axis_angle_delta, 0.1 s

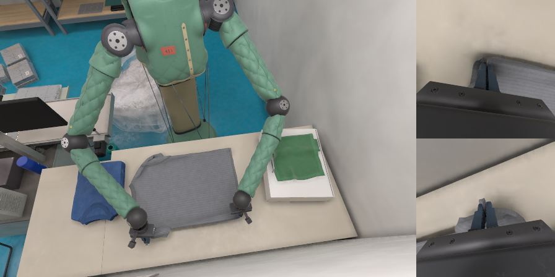R 855 -463 126, 38 -14 -91, -36 -93 0, 5. L 898 37 58, 15 -3 -99, -21 -98 0, 2. Base. Camera 1015 -157 1313, -44 14 -89, 36 93 -3

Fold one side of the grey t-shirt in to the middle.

right position: -2.4 0.7 1.1; rotation: 0.01 -0.28 0.96 1.6; gripper: 0.4
left position: -1.0 0.3 0.5; rotation: -0.28 -0.93 -0.24 2.1; gripper: 0.0
base: 0.0 0.0 0.0
